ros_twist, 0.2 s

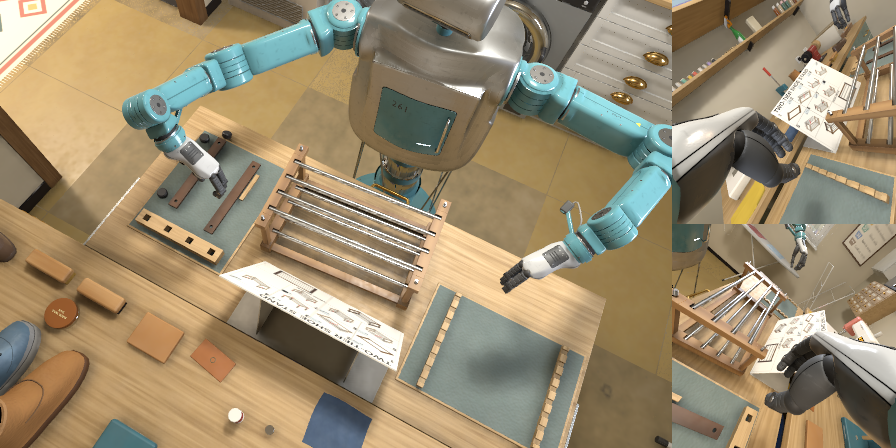R 542 -365 286, 1 0 -100, 22 98 1, 37, tips 15 21 125, 21 73 126, 4 73 126. L 488 339 283, 23 -19 -95, -73 61 -30, 20, tips 15 -29 124, 21 -64 125, 4 -64 125. Base. Camera 971 71 1271, -41 -12 -90, -39 92 5

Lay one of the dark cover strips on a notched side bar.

right_twist: {linear: {x: -0.059, y: -0.057, z: -0.290}, angular: {x: 0.05, y: 0.00, z: 0.16}}
right_gripper: {position: 0.037}
right_thumb: {thumb_x: 0.000, thumb_y: 0.000, thumb_z: 0.000}
right_index: {index_x: 0.000, index_y: 0.000, index_z: 0.000}
right_middle: {middle_x: 0.000, middle_y: 0.000, middle_z: 0.000}
left_twist: {linear: {x: 0.000, y: 0.000, z: 0.000}, angular: {x: 0.00, y: 0.00, z: 0.00}}
left_gripper: {position: 0.020}
left_thumb: {thumb_x: 0.000, thumb_y: 0.000, thumb_z: 0.000}
left_index: {index_x: 0.000, index_y: 0.000, index_z: 0.000}
left_middle: {middle_x: 0.000, middle_y: 0.000, middle_z: 0.000}
cmd_vel: {linear: {x: 0.000, y: 0.000}, angular: {z: 0.00}}
